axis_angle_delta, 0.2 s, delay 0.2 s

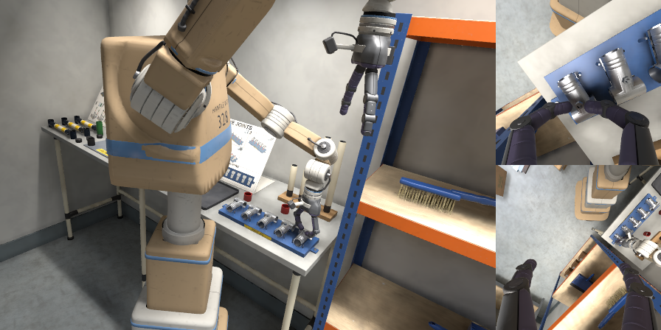R 364 -189 541, 0 0 -100, 0 100 0, 126, tips 0 -74 146, 0 74 147. L 397 124 51, -1 0 -100, -46 89 0, 16, tips 0 16 130, 0 -16 130. Base. Camera 155 -788 670, 2 92 -39, 99 2 10

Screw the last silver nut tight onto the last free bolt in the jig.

right position: 0.0 0.0 0.0; rotation: -0.78 -0.62 -0.04 0.1
left position: 0.0 0.0 -0.3; rotation: 0.01 0.00 1.00 50.2; gripper: 1.6; thumb: 0.0 0.0 0.0; index: 0.0 0.0 0.0
base: 0.0 0.0 0.0
